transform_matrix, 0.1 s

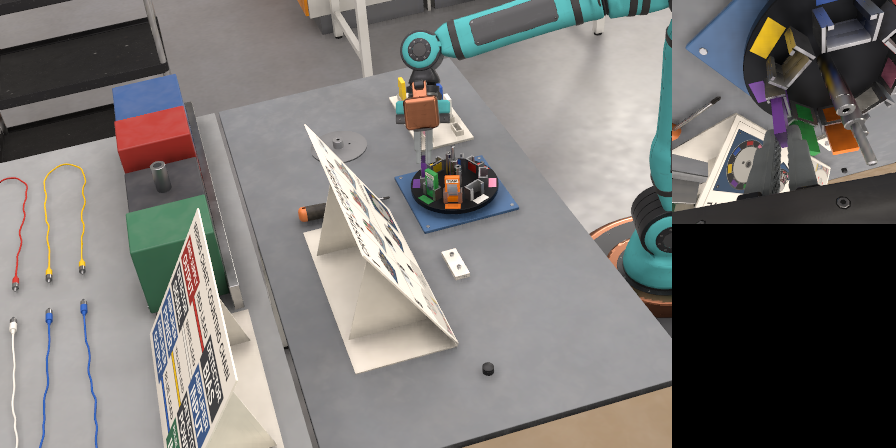R 625 117 956, 6 55 -83, -99 11 0, 9. Camera 632 1678 2041, 10 -78 -62, -99 -3 -12
matrix: -0.088 -0.994 0.062 0.625 -0.828 0.108 0.550 0.117 -0.554 -0.003 -0.833 0.956; gripper: 0.009

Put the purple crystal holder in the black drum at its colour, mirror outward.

matrix: -0.088 -0.994 0.063 0.625 -0.828 0.108 0.550 0.117 -0.554 -0.004 -0.833 0.954; gripper: 0.024
